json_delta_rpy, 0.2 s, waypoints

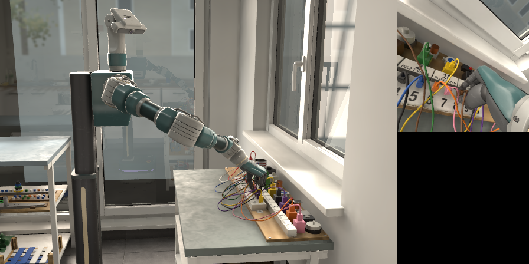R 615 -167 865, 10 5 -99, 97 -23 8, 4, tips 9 30 125, 17 54 126, 6 45 63, -10 43 56, -22 42 51. Base. Camera 179 -1724 1434, 12 97 -20, 99 -12 1

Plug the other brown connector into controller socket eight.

{"arm": {"position": {"x": -1.7, "y": -1.5, "z": -9.4}, "rotation": {"roll": 0.1, "pitch": 0.0, "yaw": 1.8}, "grip": 0.00, "thumb": {"thumb_x": 10.4, "thumb_y": 40.0, "thumb_z": -18.5}, "index": {"index_x": 8.2, "index_y": -39.2, "index_z": -23.0}, "middle": {"middle_x": 0.0, "middle_y": 0.1, "middle_z": 0.0}, "ring": {"ring_x": -0.1, "ring_y": 0.2, "ring_z": -0.3}, "little": {"little_x": 0.4, "little_y": 0.0, "little_z": 0.0}}, "base": {"forward": -0.1, "left": 0.1, "turn_left": 0.0}}
